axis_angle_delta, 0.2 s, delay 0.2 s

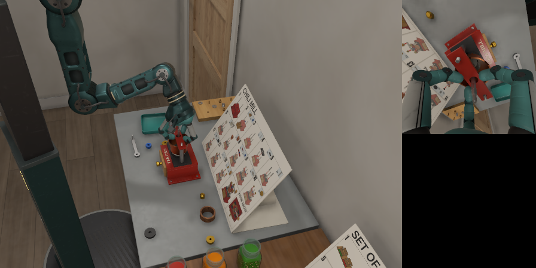R 321 -182 142, 4 2 -100, -16 99 2, 29, tips 0 -21 135, 25 14 136, -17 10 135. Base. Camera -202 -985 1025, 45 59 -67, 81 -58 3

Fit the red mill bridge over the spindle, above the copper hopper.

position: 0.0 0.0 -0.7; rotation: -0.63 -0.76 -0.12 0.1; gripper: 1.4; thumb: 0.0 0.3 -0.2; index: -0.8 -0.5 -0.4; middle: 0.5 -0.2 -0.4
base: 0.0 0.0 0.0
